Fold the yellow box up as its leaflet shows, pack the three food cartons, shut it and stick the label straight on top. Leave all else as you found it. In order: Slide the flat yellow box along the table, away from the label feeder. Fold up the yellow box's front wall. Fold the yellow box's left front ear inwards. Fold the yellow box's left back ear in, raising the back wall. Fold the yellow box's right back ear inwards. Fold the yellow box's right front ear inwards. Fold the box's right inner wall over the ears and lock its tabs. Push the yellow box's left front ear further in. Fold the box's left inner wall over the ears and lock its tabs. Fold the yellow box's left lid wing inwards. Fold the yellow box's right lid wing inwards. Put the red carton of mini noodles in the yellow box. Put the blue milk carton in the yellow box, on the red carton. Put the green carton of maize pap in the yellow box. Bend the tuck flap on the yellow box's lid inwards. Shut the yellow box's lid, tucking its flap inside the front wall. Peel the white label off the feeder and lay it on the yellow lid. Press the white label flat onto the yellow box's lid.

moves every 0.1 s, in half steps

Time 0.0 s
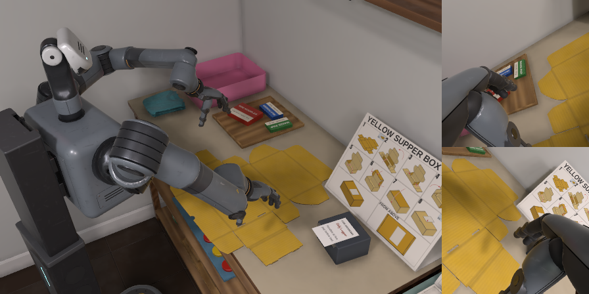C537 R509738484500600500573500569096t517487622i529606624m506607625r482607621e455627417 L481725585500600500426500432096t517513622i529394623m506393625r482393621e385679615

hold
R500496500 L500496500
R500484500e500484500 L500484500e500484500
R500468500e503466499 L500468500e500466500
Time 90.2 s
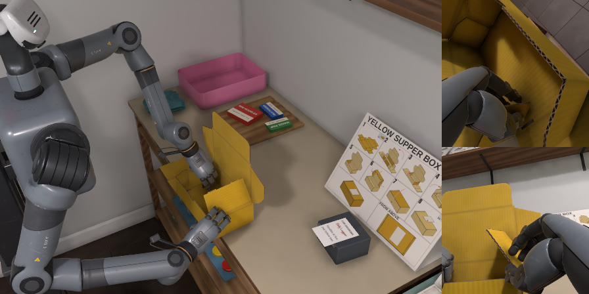C537 R478754495522538590575435509015t518536620i525567623m506568622r485578621e377716419 L469773557511589544441471575008t519455620i527418629m506444626r487450620e415648589

R507502512489492495500t499494502i500497501r502483500
R504500517475484491500t499492502i500499501m500500501
R503498521469480490500 L495528516
R500500522469480490500t499493501i500501500
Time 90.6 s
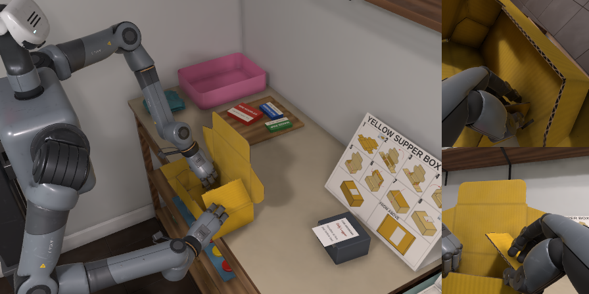C537 R477753497515551584568433529019t518531622i525566624m506567624r486564621e382716412 L469773557511589544441471575008t519455620i527418629m506444626r487450620e415648589

R499502521470480488500t499493501r500499500
R499504521470480488500t499493501i500501500
R499506521466482490500t499492502m500501501
R498508522467484493500i500501500
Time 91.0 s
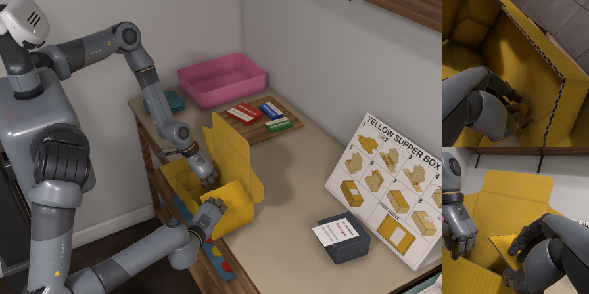C537 R476753500509569572557437553021t518530622i525568624m506568624r486563621e394712398 L469773557511589544441471575008t519455620i527418629m506444626r487450620e415648589

R499510523469488497500e533496485
R499512523471492501500t499492502e492518528 L495530516
R500514526468494501500
R500520526463494502500
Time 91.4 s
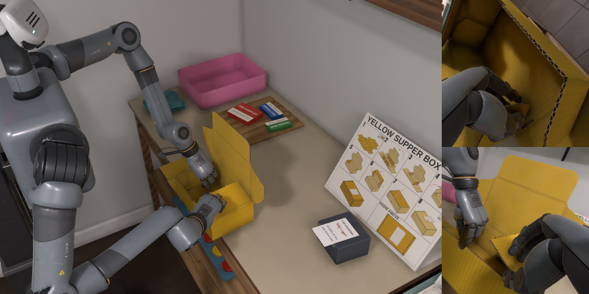C537 R476753501507583555553450569023t517529622i525568624m506568624r486563621e395714400 L469773557511589544441471575008t519455620i527418629m506444626r487450620e415648589

R502522527463494502500 L496530514
R501526524462494500500
R500528522464490501500 L496532514
R504526517466486505500
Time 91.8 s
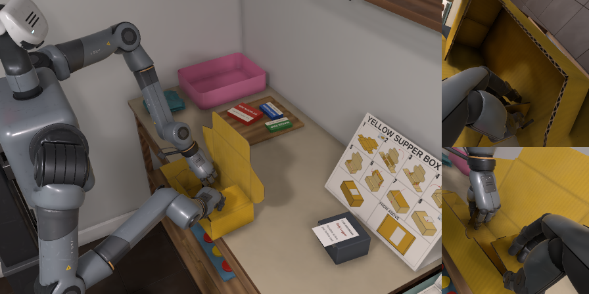C537 R475754503505595531548470583024t516528622i525569624m506567624r486563621e396719410 L468773557512589544440471575008t519455620i527418629m506444626r487450620e415648589

R506524506470482509500
R507520497474478512500
R510518492478474512500i500499500r500499500 L496532514
R512514489483470508500t498477502i502520501m500520500r498526500 L496530514
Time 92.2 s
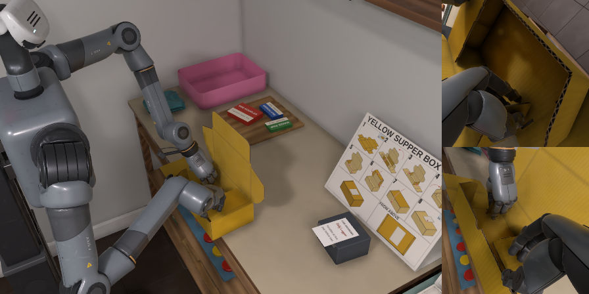C537 R475755502496599515536487592023t519529622i525568624m506569625r486563621e410720409 L468773557512589544440471575008t519455620i527418629m506444626r487450620e415648589

R516514489487468501500
R520516494493466496500e550490492
R521520497498464496500
R523522498499464494500
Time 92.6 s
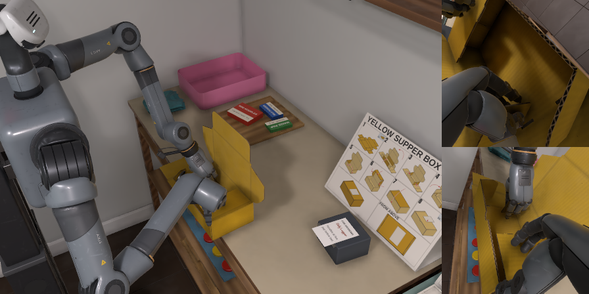C537 R478756501495600508507492599063t518509624i527588625m506588624r484589621e422718407 L469773557512589544440471575008t519455620i527418629m506444626r487450620e415648589

R523516501502464494500t498500500i500496500m500498501r500497500
R521510501500464493500t499497499i500500499m500501500r500500499
R520510506505466496500r500501500
R520514510511476502500m500502500r500502500
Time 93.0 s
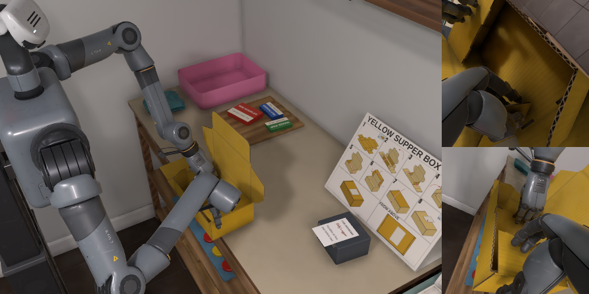C537 R481758501498599511481489598066t516505623i527588624m506588624r484589621e432715406 L469773557511589544441471575008t519455620i527418629m506444626r487450620e415648589

R513510509508490503500i500501500
R507506504m500502500
hold
R506504506502498501500m500501500
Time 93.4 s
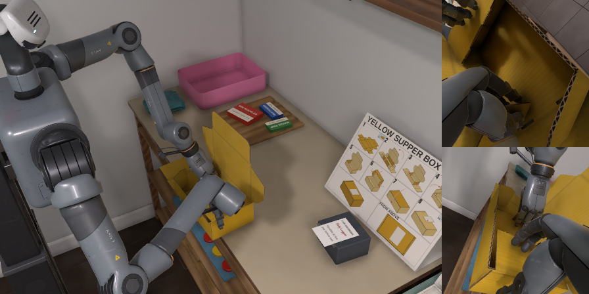C537 R482758501497599514479486597068t516505623i527588624m506590624r484589621e433715407 L469773557511589544441471575008t519455620i527418629m506444626r487450620e415648589

R512510510510490504500m500501501
R517518514515484507500m500500501
R519520515516482508500
R521520516517480506500
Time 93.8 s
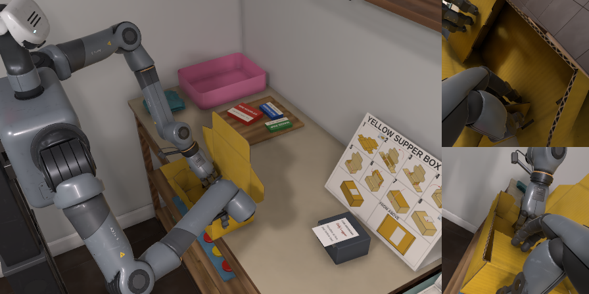C537 R484760504491597523470475592068t516505623i527588624m506590625r484589621e437715410 L469773557511589544441471575008t519455620i527418629m506444626r487450620e415648589

R523522517521478508500
R523520517521480508500
R514512511511488505500m500498500
R507508507
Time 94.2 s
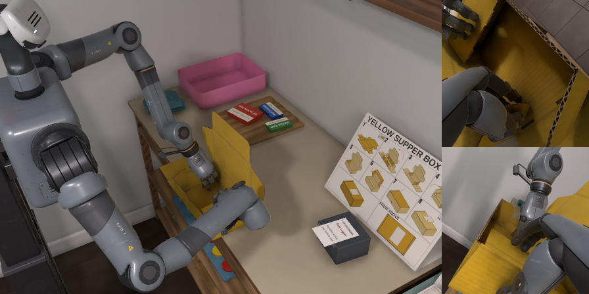C537 R487763507483592534458461582068t516505623i527588624m506590625r484589621e442715416 L469773557511589544441471575008t519455620i527418629m506444626r487450620e415648589

hold
Rm500498500
Rt500506500i500495500m500499500r500496500
R513508506494498498500t500507500i499494500m500500499r500495500
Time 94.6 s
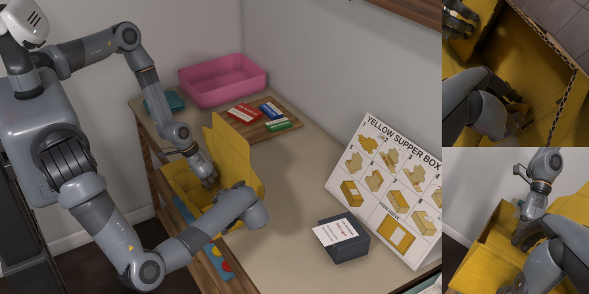C537 R487763507483593534458462583065t516507623i527587624m506589625r484587621e442715417 L469773557511589544441471575008t519455620i527418629m506444626r487450620e415648589

R517510506490496496500i500499500m500501500r500495500
R513512506489498495500t500502500i500498500m500499500r500496500
R510512504487500494500t500506500i500495500m500498500r500497500
R505512503489500495500t501506500m500497500r500499500
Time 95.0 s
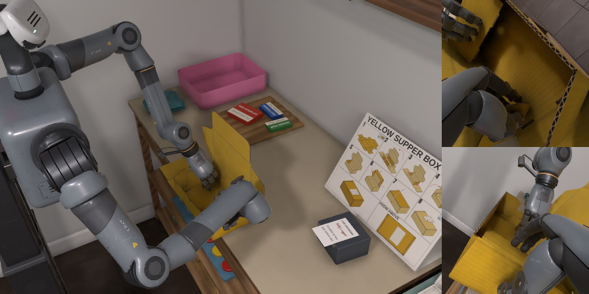C537 R489765507486596526455471585058t517512623i527585624m506588624r484583621e445714418 L469773557511589544441471575008t519455620i527418629m506444626r487450620e415648589

R506510502489500495500t501506500i500495500m500497500r500499500
R506510502489500495500t500505500i500494500m500497500r500499500
R505512503490502496500m500497500r500498500
R506510502490502496500t500503500i500494500m500497500
